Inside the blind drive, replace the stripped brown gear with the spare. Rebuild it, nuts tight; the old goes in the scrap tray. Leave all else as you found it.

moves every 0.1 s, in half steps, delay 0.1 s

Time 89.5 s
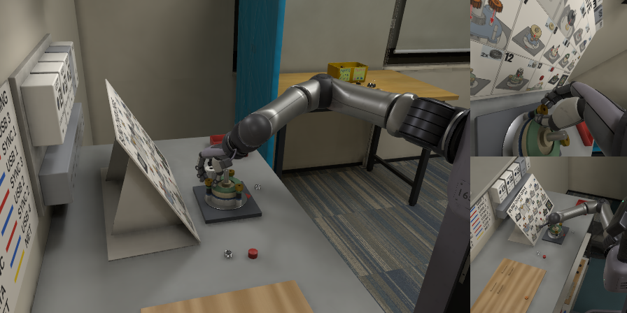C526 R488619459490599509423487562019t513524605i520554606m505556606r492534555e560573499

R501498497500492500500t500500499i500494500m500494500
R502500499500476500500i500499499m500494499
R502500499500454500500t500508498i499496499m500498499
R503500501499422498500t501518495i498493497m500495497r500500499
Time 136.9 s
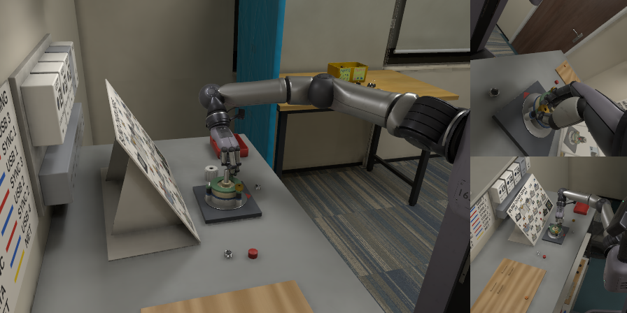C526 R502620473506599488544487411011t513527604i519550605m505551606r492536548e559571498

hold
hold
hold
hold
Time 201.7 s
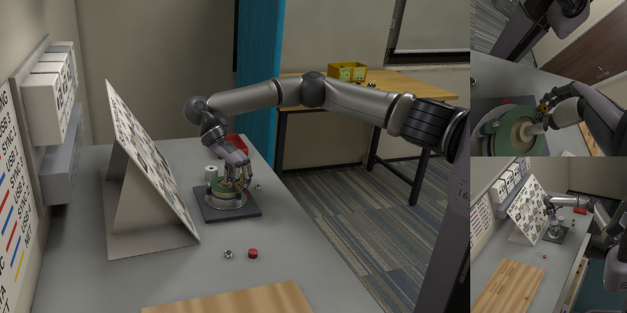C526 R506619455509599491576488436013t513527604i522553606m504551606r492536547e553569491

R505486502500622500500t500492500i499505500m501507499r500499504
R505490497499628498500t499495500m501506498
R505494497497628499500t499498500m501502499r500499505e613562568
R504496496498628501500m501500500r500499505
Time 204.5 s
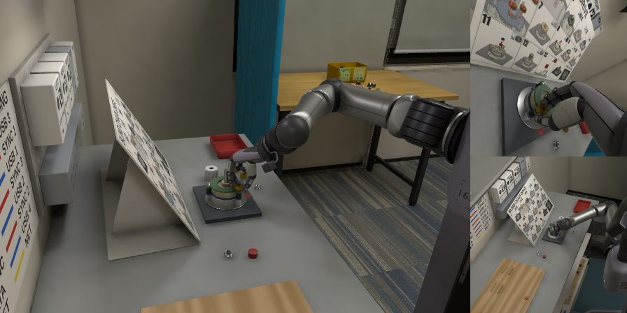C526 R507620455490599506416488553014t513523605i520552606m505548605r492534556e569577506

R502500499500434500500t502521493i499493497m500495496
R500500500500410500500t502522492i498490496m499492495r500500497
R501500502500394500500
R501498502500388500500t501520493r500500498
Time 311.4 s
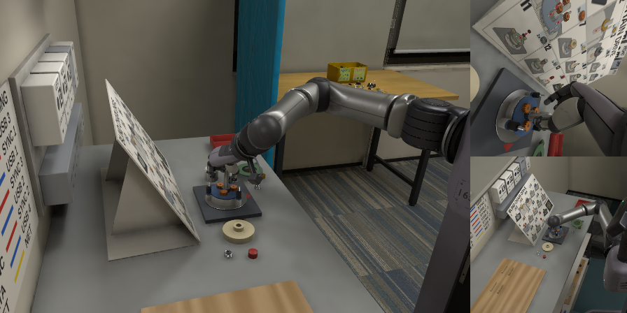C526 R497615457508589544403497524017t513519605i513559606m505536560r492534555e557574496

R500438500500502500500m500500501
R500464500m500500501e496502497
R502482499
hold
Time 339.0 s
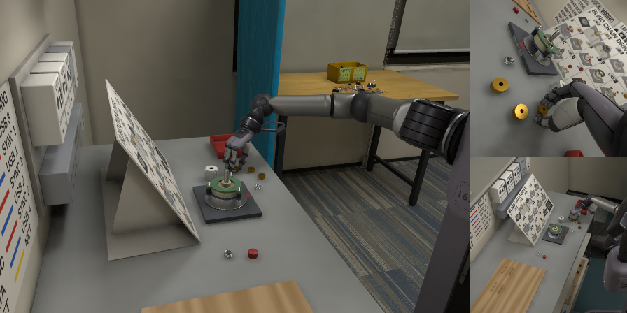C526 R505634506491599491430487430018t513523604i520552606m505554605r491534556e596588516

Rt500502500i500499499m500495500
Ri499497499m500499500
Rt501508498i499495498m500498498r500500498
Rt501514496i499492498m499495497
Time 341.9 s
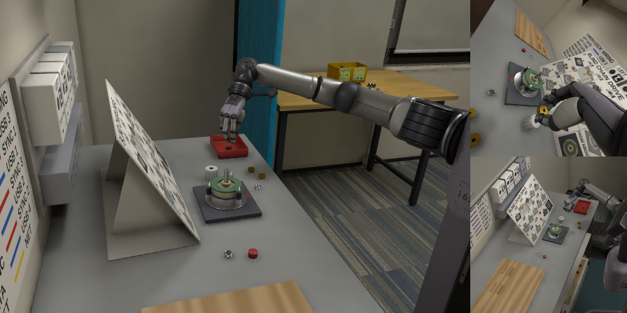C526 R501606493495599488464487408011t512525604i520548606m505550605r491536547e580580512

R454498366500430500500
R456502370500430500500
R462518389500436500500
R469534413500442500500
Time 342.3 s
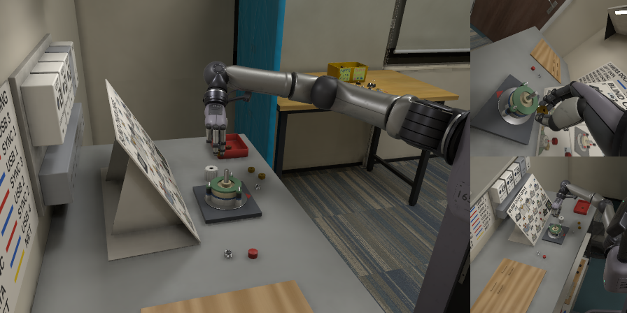C526 R493606471501599487505487401011t512525604i520548606m505550605r491536547e561573500

R481546445500456500500
R492544471500470500500
R499530489501484502500t501515495m500495498
hold
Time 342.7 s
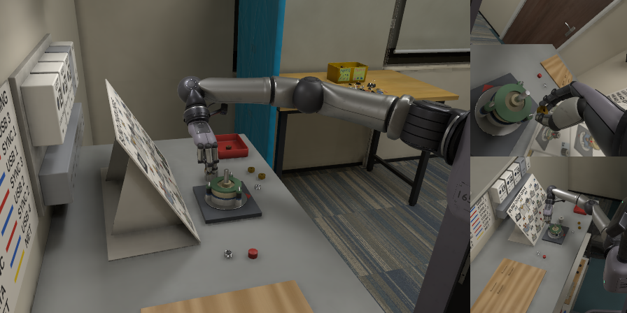C526 R488613459505599488534487407011t512525604i520548606m505550605r491536547e549572485

hold
hold
hold
hold
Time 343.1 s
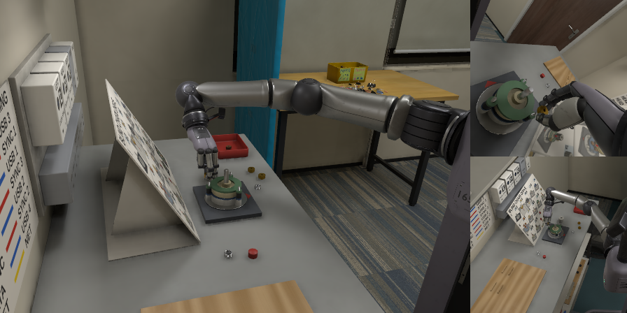C526 R488615459505599488537487408011t512525604i520548606m505551605r491536547e548572484

R503498501
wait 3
R503502501
R504504503499500498500
R504508503
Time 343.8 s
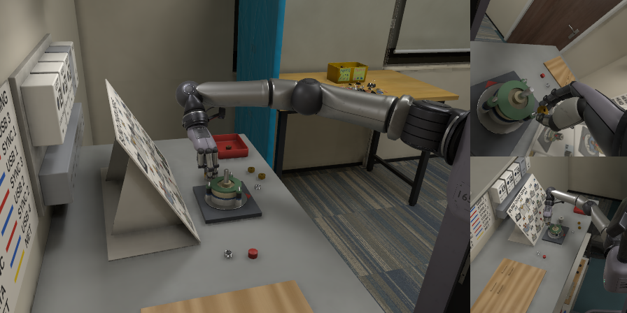C526 R488615459505599488537487408011t511525604i520548606m505551605r491536547e548572484

R504510500
R504510498t503514496m500493497
R504510498
R502506499
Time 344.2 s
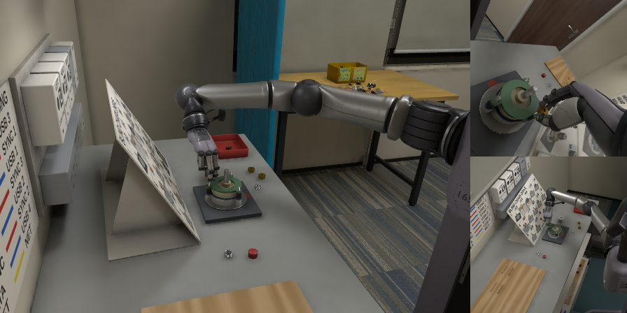C526 R489617459505599488537487408011t512525604i520548606m505551605r491536547e548573484

hold
hold
R502504499
R502506499
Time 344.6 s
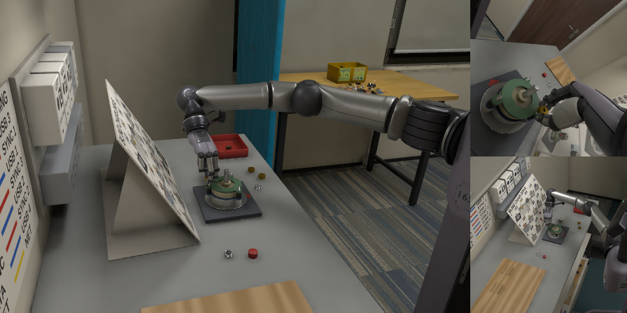C526 R489618459505599488537487408011t512525604i520548606m505550605r491536547e548573484

R502506499
hold
hold
hold
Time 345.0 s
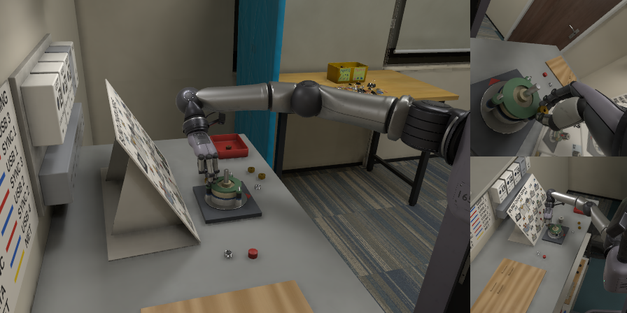C526 R489619459506599488537487408011t513526604i520548606m505551605r491536547e548574484

R500498500501524502500t502516495i498491497m499492497
R500500500501552502500t502520493i497489496m499490496
R501498502501584502500i497488495m499489495
R503498501500606500500m500488494
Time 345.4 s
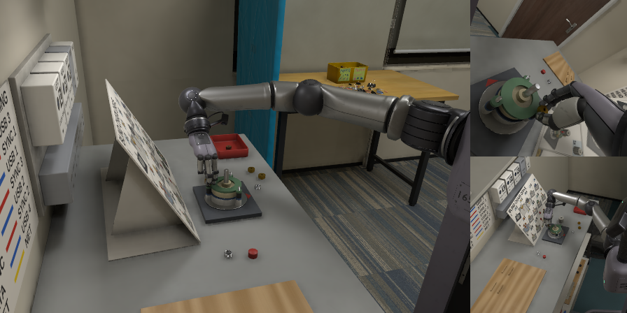C526 R488619459504599488526488404011t513527604i520548606m505551606r491536547e551574489

R502498499498618501500t502518493i497486494
R502498499498622501500
R503498501499618503500e587514561
R503498501499614503500
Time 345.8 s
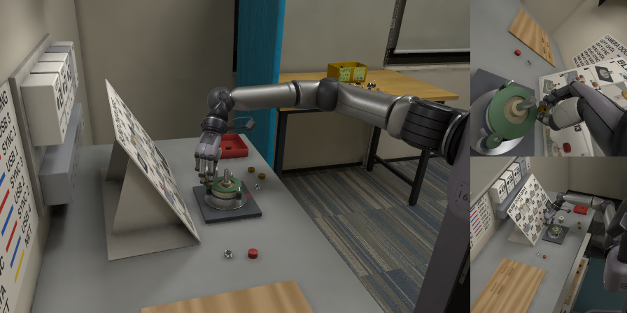C526 R489619459496599489462489408010t512527604i520548606m505551606r491536547e568577505

R503498501499608503500
R502498499499604503500
R502498499499606503500
R502498499499612503500
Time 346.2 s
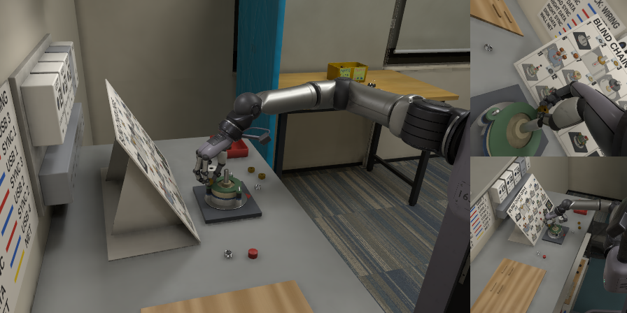C526 R489619459490599494414489450010t512527604i520549606m506552606r491536547e577577511

R502498499499618503500
R500496500500624504500
R500496500502626504500
R500496500502626504500
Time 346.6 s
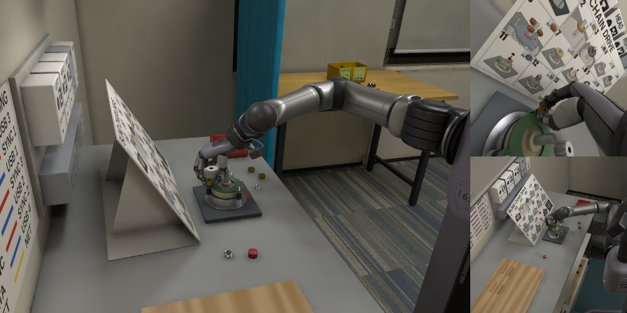C526 R488619458489599501402488514010t512527604i519549606m506552606r491536547e571576508

R502496499503618501500i498487495
R502496499503602501500e425496428
R504496500503578501500
R504496500501546502500
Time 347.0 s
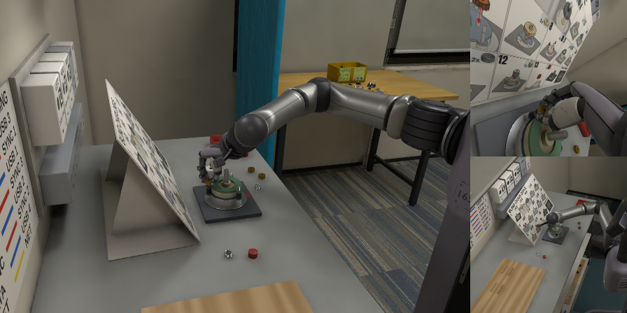C526 R488619459492599509435488575011t513526604i520548606m506551605r491536547e557574495

hold
R504496500500504500500
hold
hold
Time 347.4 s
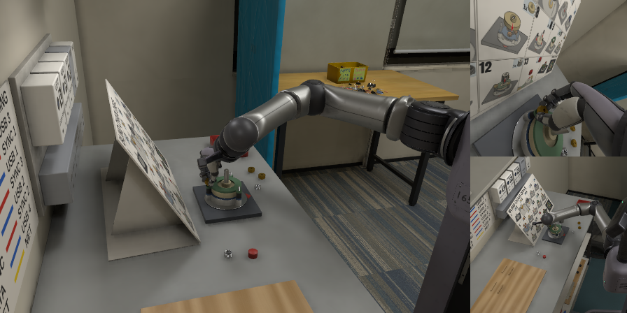C526 R488619459493599511452487587011t513526604i520548606m506551605r491536547e553575491

Rt501512496i498493497m499493497
R504496500500492500500t500502500i500499500m500499500
R504492500500470500500t500499500i500501500m500501500
R504488500500442500500t500498500i500502500m500502500
R504484500500412500500t500497499i499503499m500503499
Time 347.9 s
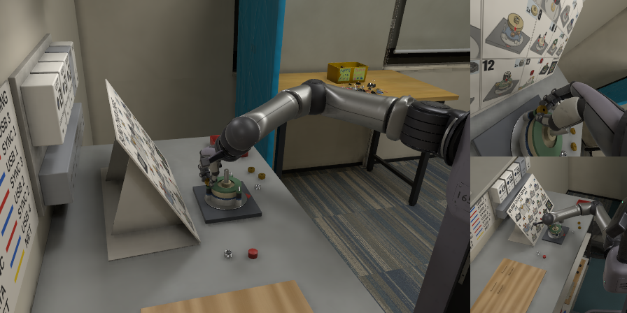C526 R488619459493599510444487582014t513524604i521550606m506552606r491536547e554575492

R505482502500394500500t500494500i500508500m500506500r500499501
R505488502500384500500t500493500i500510499m500506500r500499504e590510575
R503492501501380502500t500497500i500507499r500498505e590508567
R502496499499378503500t499500500i500503500r500499505e582504555
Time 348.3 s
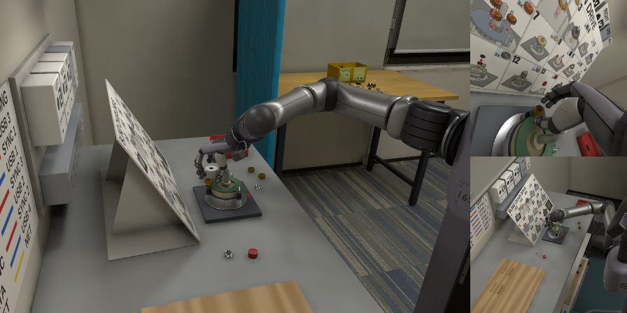C526 R489617459489599505407488536027t513518604i520558605m505558605r492535549e565576503

R502496499499378503500r500499505
R501496502498382501500i500499500
R499494503497388504500t500501500r500500502
R499496503497392504500
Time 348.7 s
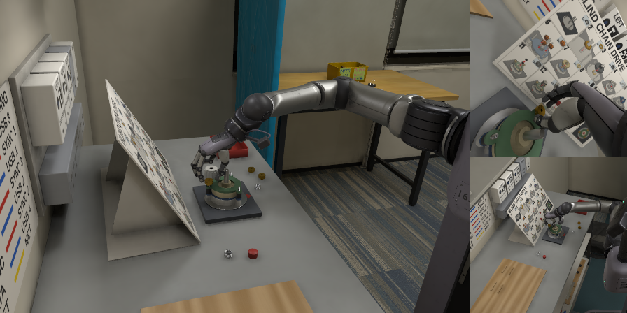C526 R489617459490599497406490467025t514521604i520559605m505559605r492533555e576577510

R499494503496392504500
R497494499497390504500
R496494497496384502500
R496498497498382501500
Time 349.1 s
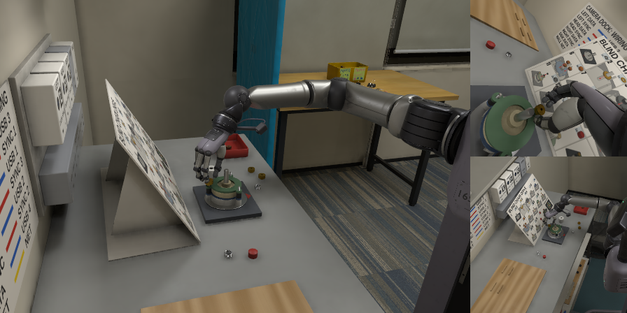C526 R489617460494599490445488417026t513520604i520558605m505559605r492533555e574577509

R496502497498380501500
R498506496496386502500
R498510496498398501500
R500510496498424501500
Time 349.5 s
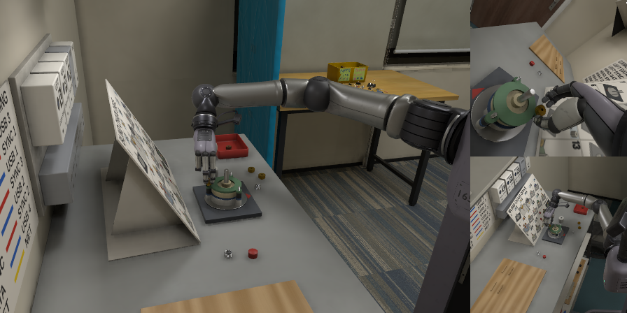C526 R488617460502599487511487401026t513520604i520558605m505559605r492533555e557574496

R501506497501456502500
hold
hold
hold
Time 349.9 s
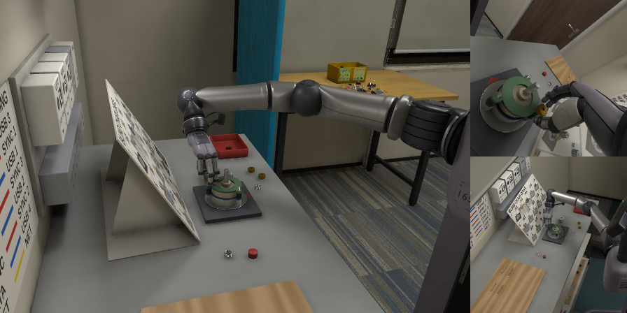C526 R488619459505599487536487408026t513520604i520558605m505559605r492533555e548573484

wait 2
Rt500503500i500497500m500495500
R501500497500502500500t500504500i500496500
Ri500496500m500495500
R504500498500504500500t500504500i500496500m500494500
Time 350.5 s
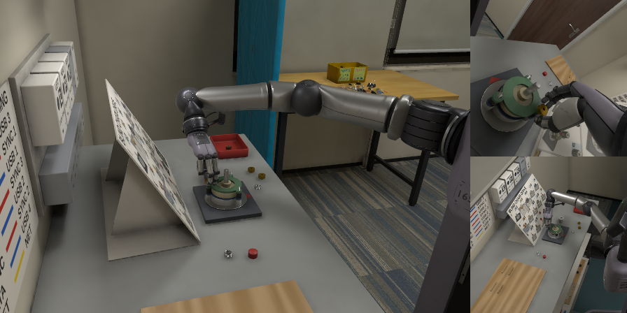C526 R488619459505599488536487408021t513522604i520556605m505556605r492533555e548573484

R504498498i500496500m500495500
R502498499500508500500t500503500i500496500m500494499
R502498499500524500500t500498500i500495500m500499499
R503498501500546500500t500503500i499499500m500497499
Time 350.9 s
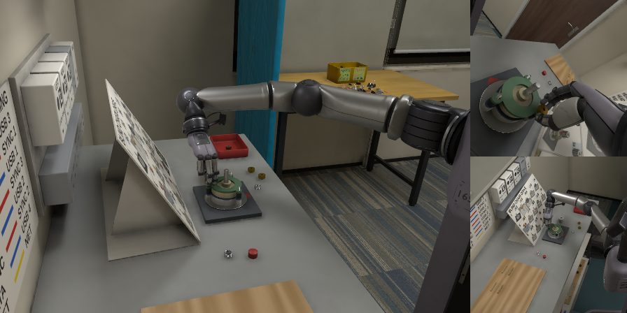C526 R488619459504599488534487407014t513525604i520552605m506551606r492533555e549573485

R504498503500576500500t501512496i499496498m499494497r500501498
R505498502500600500500t502520493i498492497m499490496r500500497
R504498500500616500500t503520492i498490496m499489495
R505498497500622500500t503518493i498489496m500488495r500500498
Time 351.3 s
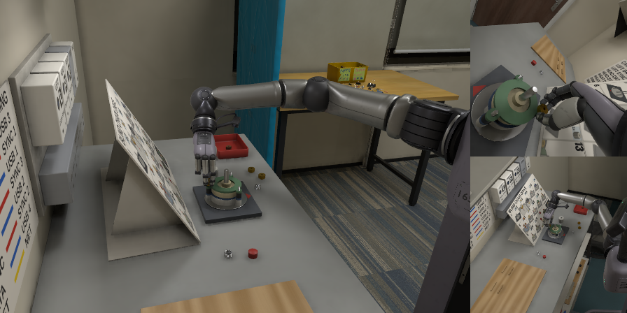C526 R488619459500599488497488401011t512527604i520552605m505551605r492534554e559574498

R505498497498618501500r500500498e587516561
R505496497499614503500t502517494r500500498
R504496496499608503500r500500498
R504496496499604503500
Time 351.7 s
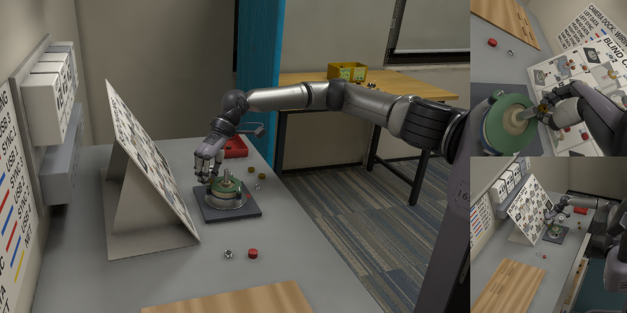C526 R488619459493599491433489426011t513528604i521552605m506550606r492534551e574577509

R504498496499604503500r500501498
R504498494499610503500
R502496495499618503500
R502496495499622503500t504518493r500501498
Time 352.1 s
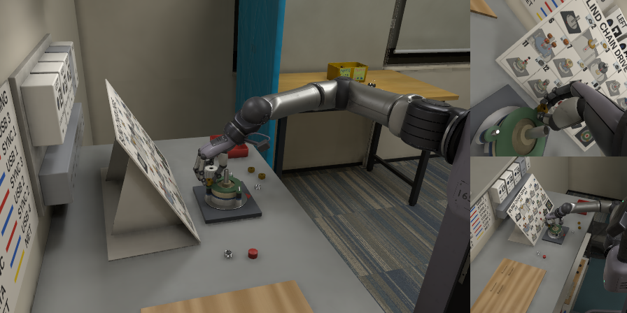C526 R489619459489599498403489479011t512528604i521552605m506551606r492535549e576577510

R500496496501624502500
R499496494501624502500
R499496494503618501500e406494420
R499496494504604503500
